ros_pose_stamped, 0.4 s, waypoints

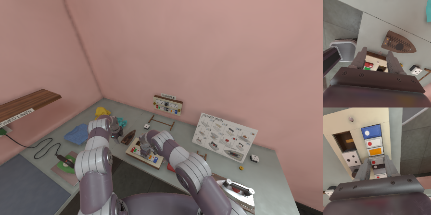R 450 126 72, 0 0 -100, -92 38 0, 42. L 549 366 132, 1 0 -100, 98 -22 1, 58. Base. Camera 29 4 914, 77 2 -64, 2 -100 0
right_pose: {position: {x: 0.4503, y: 0.1262, z: 0.0715}, orientation: {x: -0.555, y: 0.832, z: 0.001, w: 0.001}}
right_gripper: {position: 0.0416}
left_pose: {position: {x: 0.5494, y: 0.3664, z: 0.1318}, orientation: {x: 0.780, y: 0.626, z: 0.005, w: 0.003}}
left_gripper: {position: 0.0576}
base: {forward: 0.0000, left: 0.0000, turn_left: 0.000}

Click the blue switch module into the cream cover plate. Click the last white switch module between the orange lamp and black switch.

right_pose: {position: {x: 0.4502, y: 0.1261, z: 0.0695}, orientation: {x: -0.555, y: 0.832, z: 0.001, w: 0.002}}
right_gripper: {position: 0.0566}
left_pose: {position: {x: 0.5494, y: 0.3664, z: 0.1317}, orientation: {x: 0.781, y: 0.625, z: 0.004, w: 0.003}}
base: {forward: 0.0001, left: 0.0000, turn_left: 0.000}
